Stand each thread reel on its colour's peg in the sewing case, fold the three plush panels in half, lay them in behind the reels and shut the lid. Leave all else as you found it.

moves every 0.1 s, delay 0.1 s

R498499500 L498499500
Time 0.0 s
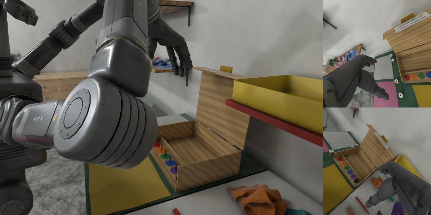C518 R502520382500600500574500567096t515488623i521606624m504606625r487607622l472604602e483523307 L479513465500600500426500433096t515512623i521394624m504394625r487393622l472396602e394493483

hold
Li501500500r500511501l500502501
Li502500500m501500500r500542494l502524507
Li502500500m502500500r502563467l506554496
Lr503550448l507560468
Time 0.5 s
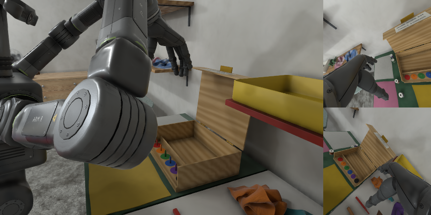C518 R502520382500600500574500567096t515488623i521606624m504606625r487607622l472604602e483523307 L479513465500600500426500433096t515512623i523395624m505394625r487424619l473412608e394493483

Ll505537455
Ll501510466
Ll500500486
Li501502501r500499495l500499494
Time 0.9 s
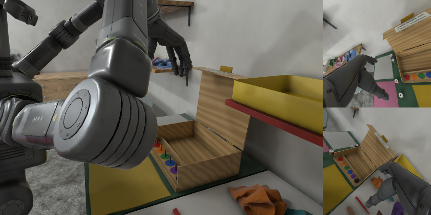C518 R502520382500600500574500567096t515488623i521606624m504606625r487607622l472604602e483523307 L479513465500600500426500433096t515512623i523394624m506394625r490461571l479462564e394493483

L493503499500502500500t500494501i500509501m500506500
L484509497500504500500t500489501i500514501m500512500
L474516494500507500500t500488501i500512500m500512500
L467522493500509500500t500487500i500510500m500512500
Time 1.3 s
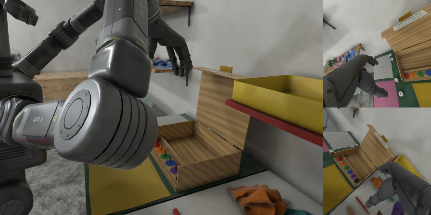C518 R502520382500600500574500567096t515488623i521606624m504606625r487607622l472604602e483523307 L475515464500600500424500435084t515504624i523407626m506403625r490460566l479461560e393493486

L464526492500511500500t500489500i500504500m500511500
L465528491499511500500t500494500i500504500m500505500
L467529490499511500500i500499500m501500500e477513523
L469529491500511500500t500492500i500504500m500503500r500500499l500500499
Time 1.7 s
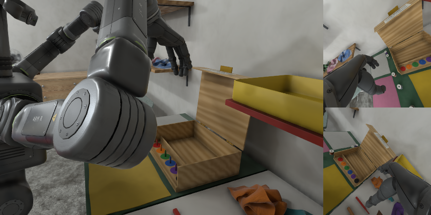C518 R502520382500600500574500567096t515488623i521606624m504606625r487607622l472604602e483523307 L461526461501600500415500447064t515492624i523414626m506413625r490460566l479461560e383498498

L470530492500511501500t500499500i500502500m500502500r499500500l501500500
L471531492499512501500t500494500i500503500m500504500r500500499l500500499
L474532492499511500500t500503500i501500500m500501500r500500501l500500501
L476533492500511500500t500502500
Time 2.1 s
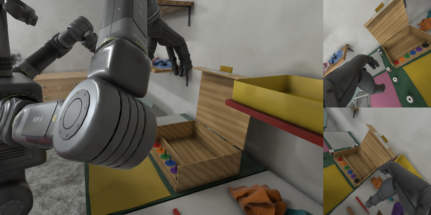C518 R502520382500600500574500567096t515488623i521606624m504606625r487607622l472604602e483524307 L451537458500600500409500459058t515489624i523416626m506416625r490460566l479461559e376505506

L478534492500511500500m500499500
L479534493500511500500
L481534494499511501500i499500500r500500499l500500499e488519511
L483535494500510501500
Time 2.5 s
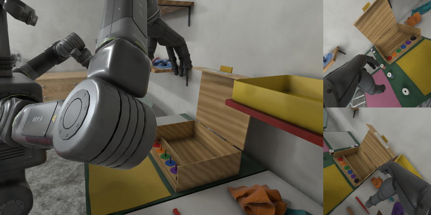C518 R502520382500600500574500567096t515488623i521606624m504606625r487607622l472604602e483524307 L441553455501600500403501476060t515490624i524416626m506416625r490460567l478461560e370513512

L485537494500510500500
L486538493500509500500
L487539494499509500500
L488540494500509500500
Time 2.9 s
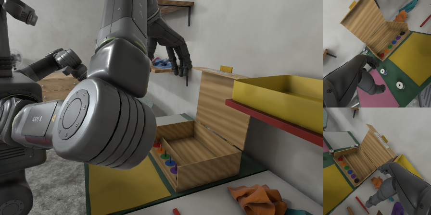C518 R502520382500600500574500567096t515488623i521606624m504606625r487607622l472604602e483524307 L436566453500600500401500488060t515490624i523416626m506415625r490460566l478461559e367522516

L490541494500509500500
L491542494500509500500e498525504
L493537495500507500500
L495528497500505500500
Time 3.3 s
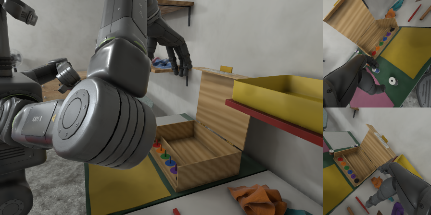C518 R502520382500600500574500567096t515488623i521606624m504606625r487607622l472604602e483524307 L432585450500600500400500502060t515490624i523416626m506415625r490460566l478461559e366533519

L497516498500503500500
L498507500
hold
hold
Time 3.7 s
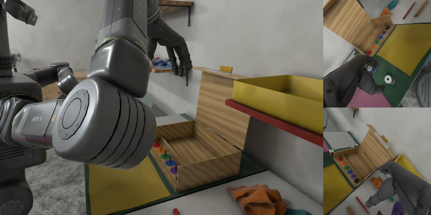C518 R502520382500600500574500567096t515488623i521606624m504606625r487607622l472604602e483524307 L431591449500600500400500505060t515490624i523416626m506415625r490460566l478461559e366538519

hold
hold
hold
L499498501
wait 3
L499508500t500497500i500503500m500503500
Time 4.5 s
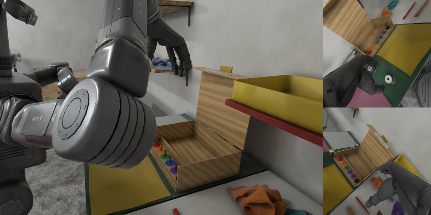C518 R502520382500600500574500567096t515488623i521606624m504606625r487607622l472604602e483523307 L431591450500600500400500505060t515490624i523416626m506415625r490460566l478461559e366538520

L498517500t500495500i500504500m500505500
L498526500499501499500i500504500m500505500
L498531500t500496500m500502500
L498534500t501487498i500507499m500506498r500499498l501500498
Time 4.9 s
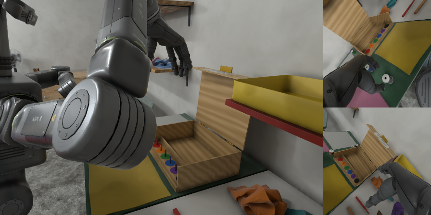C518 R502520382500600500574500567096t515488623i521606624m504606625r487607622l472604602e483523307 L431597449500600500400500506052t515486624i523419626m506420625r490460566l478461559e366543520

L498533500t500498500i500502500m500502500r500499500l501500500e501522498
L499527500t500503500m500499500r500500501
L499519500m500498501
L499509500i500499500
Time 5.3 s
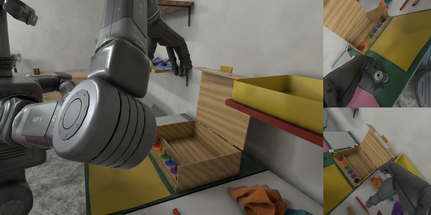C518 R502520382500600500574500567096t515488623i521606624m504606625r487607622l472604602e483524307 L431611449501600500400501506046t515483624i523422626m506422625r490460566l479461559e365552520

hold
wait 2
Lt500497500i500503500m500503500
Lt500495500i500505500m500505500
Lt500495500i500505500m500505500
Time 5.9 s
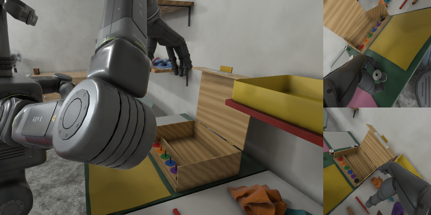C518 R502520382500600500574500567096t515488623i521606624m504606625r487607622l472604602e483524307 L430612449501600500400501506047t515485624i523422626m506422625r490460566l479461559e365554519

Lt500496500i500505500m500505500
Lt500496500i500505500m500505500
Li500505500m500505500
Lt500496500i500505500m500505500
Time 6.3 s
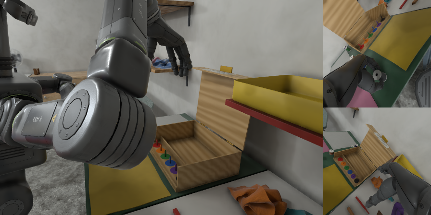C518 R502520382500600500574500567096t515488623i521606624m504606625r487607622l472604602e483524307 L430612449501600500400501506036t515480624i523428626m506428625r490460566l479461559e365554519

Lt500496500i500505500m500505500
Lt499496500i500506500m500505500
Lt499501500i500506500m500500499
Lt500497499i500501499m500501499
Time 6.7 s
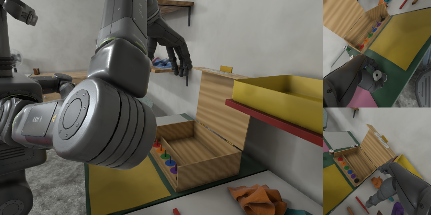C518 R502520382500600500574500567096t515488623i521606624m504606625r487607622l472604602e483524307 L430612449501600500400501506027t515476624i523435626m506434626r490460566l479461559e365554519

Lt501492499i500502499m500503499r500500498l500500499
Lt502487498i499503499m500505499r500500497l500500497
Lt501491498i499503499m500504499r500500497
Li499505498m500505498r500500497l501500497
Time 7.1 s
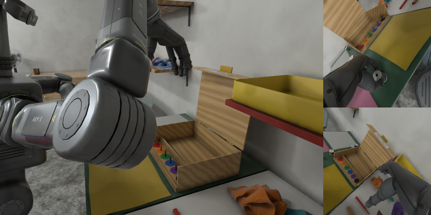C518 R502520382500600500574500567096t515488623i521606624m504606625r487607622l472604602e483524307 L430612449501600500400501506025t515475624i524435626m506434625r490460564l479461558e365554519

Lt500492498r500500497
Lt501491498i500505499r500500497l501499498
Lm500505499r500500497l500500498
Lt501490498l500500498
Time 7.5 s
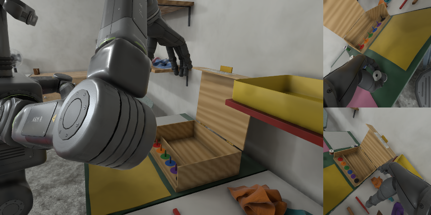C518 R502520382500600500574500567096t515488623i521606624m504606625r487607622l472604602e483524307 L430612449501600500400501506025t515475624i524436625m506435625r490460561l479461555e365554519

Lr500499497l500500498
Ll500499498
Lt501489498m500506498
Lr499499499l500499499
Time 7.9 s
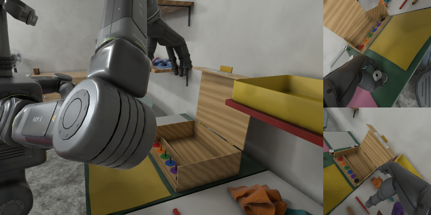C518 R502520382500600500574500567096t515488623i521606624m504606625r487607622l472604602e483524307 L430612449501600500400501506025t516475624i524436625m506435625r490460558l479460552e365554519

Ll500499499
L499494500500499500500i499505499r500499499
L500482500500498500500m499506498r500498499l500499500
L501471500500496500500t501488497
L503465501500494501500
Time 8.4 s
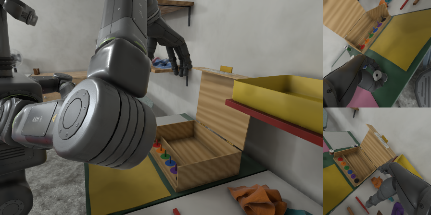C518 R502520382500600500574500567096t515488623i521606624m504606625r487607622l472604602e483524307 L430610449501600499400501505025t516475624i524436626m507435625r490458556l478459551e366553519

L507466501500492501500i499506498
L512470501500489500500e521477494
L519475501500486500500
L526477501500485500500
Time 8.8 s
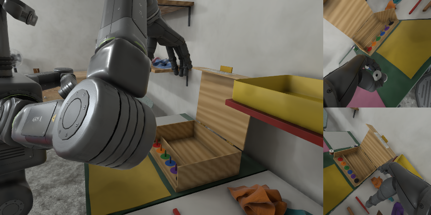C518 R502520382500600500574500567096t515488623i521606624m504606625r487607622l472604602e483524307 L433597449500600499400500494024t516475624i524436625m506435625r490457556l478458551e371544518

L533479501500486500500
L540481500501486500500
L547485500501486500500
L554488499500485500500
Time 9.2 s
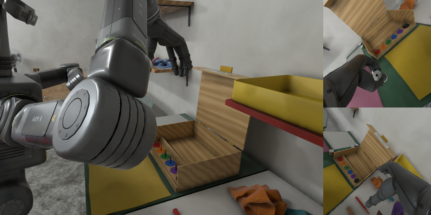C518 R502520382500600500574500567096t515488623i521606624m504606625r487607622l472604602e483524307 L446588449500600500404500474024t516475624i524436625m506435625r490457556l478458551e384538513

L551492500500487500500e537493476
L541495500500490499500
L526497500500494499500
R498498501
